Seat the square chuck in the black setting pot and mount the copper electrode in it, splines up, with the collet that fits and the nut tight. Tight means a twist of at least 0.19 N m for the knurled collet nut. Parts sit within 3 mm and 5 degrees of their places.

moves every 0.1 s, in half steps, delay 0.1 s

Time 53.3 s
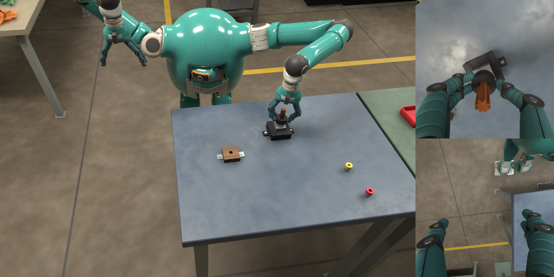C548 R422661490500600499600500506126t500425646i512574647m488574647e379624548 L570703459498600499585501447034t500526645i512475646m488475647e622647514

L498500500500614500500e498502496
L498500500500614500500
L498500500500616500500
L498500500498616500500
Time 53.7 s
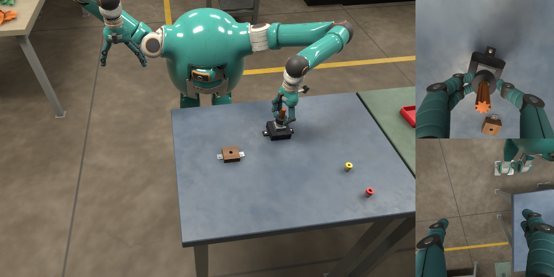C548 R422661490500600499600500506126t500425646i512574647m488574647e379624548 L570703459498600501517501401033t500526645i512475646m488475647e622648513

L498500502498614500500e498504496
L498500502500614500500
L498500502500614500500
L498502502500614500500e500502498
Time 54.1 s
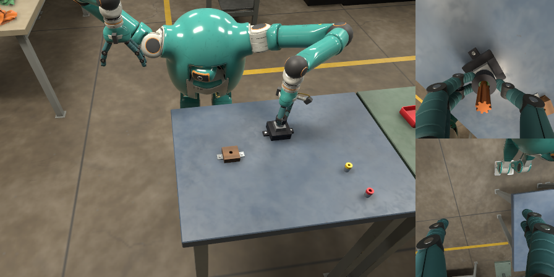C548 R422661490500600499600500506126t500425646i512574647m488574647e379624548 L570704459499600502437501422033t500526645i512475646m488475646e622650511

L500500504500614500500
L500500504500614500500
L500502504500614500500
L500502502500616500500e502502500
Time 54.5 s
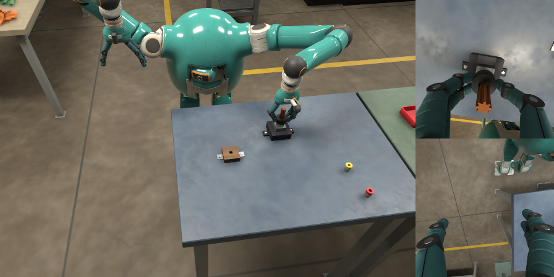C548 R422661490500600499600500506126t500425646i512574647m488574647e379624548 L570704459501600502400501496033t500526645i512475646m488475646e622651511

L500502502500616500500
L502502504500614500500
L502502504500614502500
L502500502500614502500e504504504
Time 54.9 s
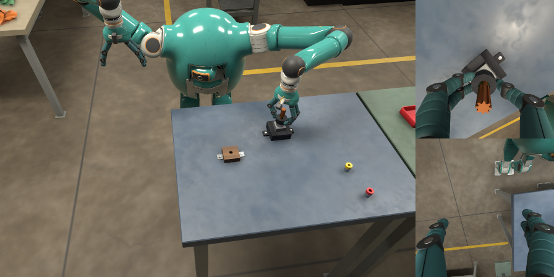C548 R422661490500600499600500506126t500425646i512574647m488574647e379624548 L570704459502600500431501572033t500526645i512475646m488475646e622652511

L502500502500614500500
L502502502498614500500
L502502502500614500500e504502504
L504502502500614500500
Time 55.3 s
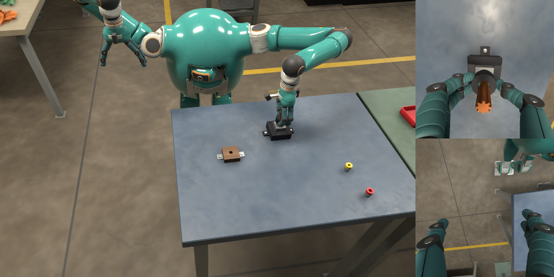C548 R422661490500600499600500506126t500425646i512574647m488574647e379624548 L570704459501600499509501600033t500526645i512475646m488475646e623653511

L502500500500606500500
L502500500500568500500
hold
hold
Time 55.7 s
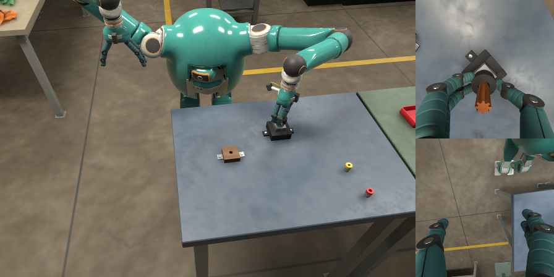C548 R422661490500600499600500506126t500425646i512574647m488574647e379624548 L570704460501600499565501576033t500525645i512475646m488474646e623654511

hold
Lt500494498i500505499m500506499
Lt500499500i500501500m500501500
Lt500501500i500499500m500499500
Lt500503500i500497500m500497500
Lt500504500i500496500m500496500
Lt500505500i500495500m500496500
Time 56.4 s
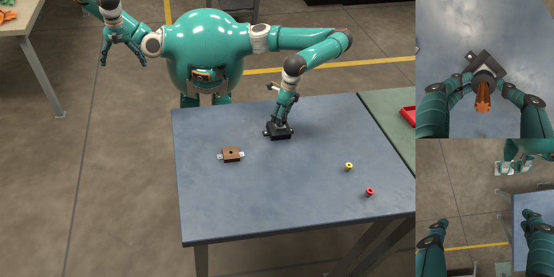C548 R422661490500600499600500506126t500425646i512574647m488574647e379624548 L570704460501600499565501576040t500529645i512472646m488471647e623654512

Li500497500
hold
L500500500500476500500
L500500500500430500500
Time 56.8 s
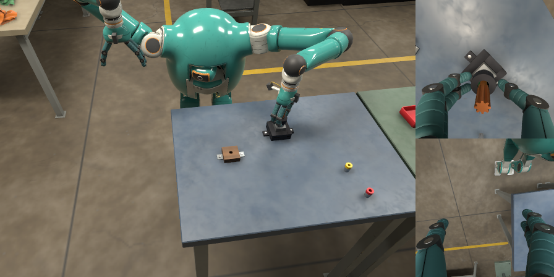C548 R422661490500600499600500506126t500425646i512574647m488574647e379624548 L570704460501600499559501581046t500532645i512469646m488469647e623654511

L498500500500398500500e496488500
L498500500500388500500
L498500500500386500500
L498502500502386500500
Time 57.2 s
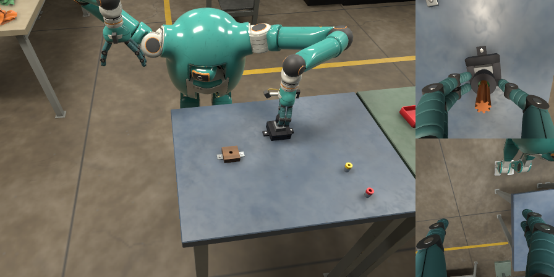C548 R422661490500600499600500506126t500425646i512574647m488574647e379624548 L570704460502600499484501599046t500532645i512469646m488468647e623652511

L498500500502386500500
L500498500500386500500e496492500
L500500500500386500500
L500500498500386500500
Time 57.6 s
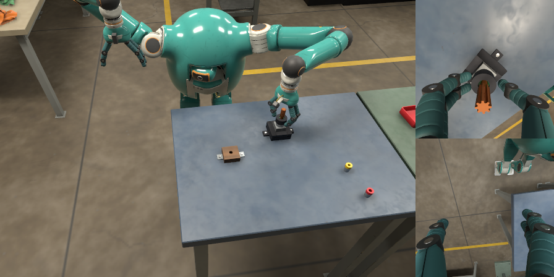C548 R422661490500600499600500506126t500425646i512574647m488574647e379624548 L570704460501600501415501553046t500532645i512469646m488468647e622651511

L500500498500386500500e498490502
L500500498502386500500
L500498498502386500500
L500500500500386500500
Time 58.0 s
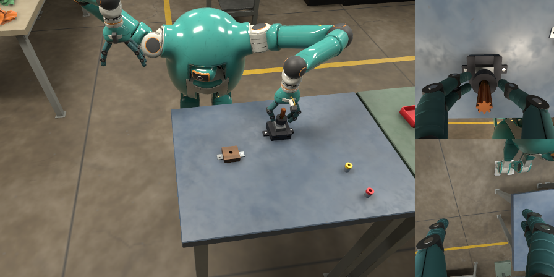C548 R422661490500600499600500506126t500425646i512574647m488574647e379624548 L570704459500600502404501472046t500532645i512469646m488468647e622650511

L500500500500386500500e499490506
L500500500500386500500
L502500498500386500500
L502500498502386500500
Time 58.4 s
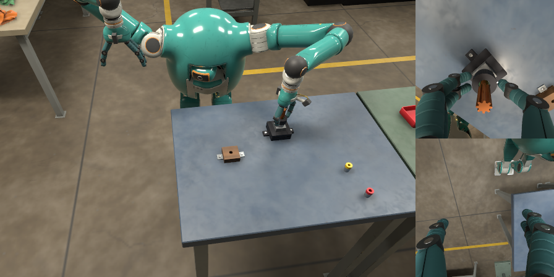C548 R422661490500600499600500506126t500425646i512574647m488574647e379624548 L570704459499600501458500409046t500532645i512469646m488468647e622649512

L502500500502386500500
L502500500502386500500e499490506
L502500500500386500500
L500498500500386500500
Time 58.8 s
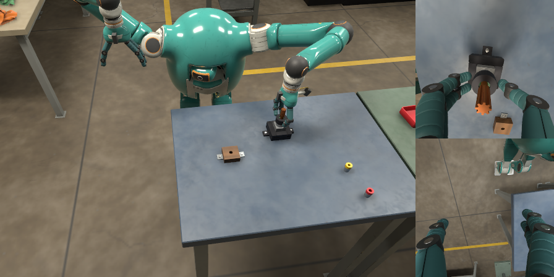C548 R422661490500600499600500506126t500425646i512574647m488574647e379624548 L570704459498600500540501408046t500532645i512469646m488468647e622647513

L500500502502386500500
L502500502502386500500
L502500502502386500500e498490504
L500500500500386500500
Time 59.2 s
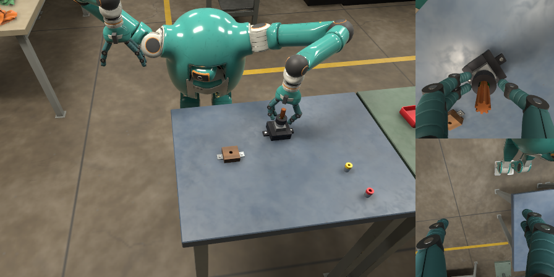C548 R422661490500600499600500506126t500425646i512574647m488574647e379624548 L570704459499600499595501470046t500532645i512469646m488468647e622646514

L498500500500386500500
L498500502502388500500
L500500502502412500500
L500500500500456500500
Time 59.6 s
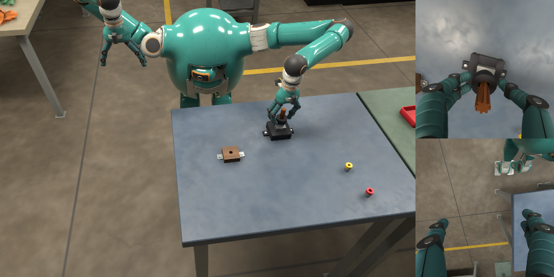C548 R422661490500600499600500506126t500425646i512574647m488574647e379624548 L570704460500600498589501545046t500532645i512469646m488468647e622646514

Le496490502
hold
hold
hold
